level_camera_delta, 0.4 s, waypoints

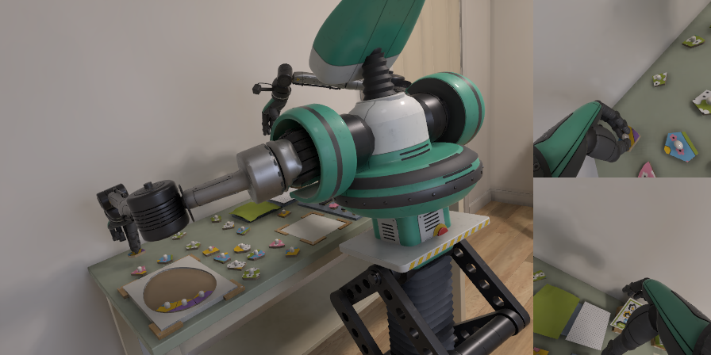R -12 232 1335, 0 100 0, -51 0 86, 96, tips 15 -12 123, 21 106 124, 4 106 125, -13 107 122, -28 104 102. L -476 449 1012, 0 100 -1, 41 -1 -91, 6, tips 15 -37 124, 23 -56 125, 7 -58 125, -10 -41 61, -22 -40 56. Base. Camera 1354, -5 28 96, 99 17 0

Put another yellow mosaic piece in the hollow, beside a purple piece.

R500499499500500500500 L585483428500538500494t500496499i500501500m500502499r500501501l500500500 B500500500
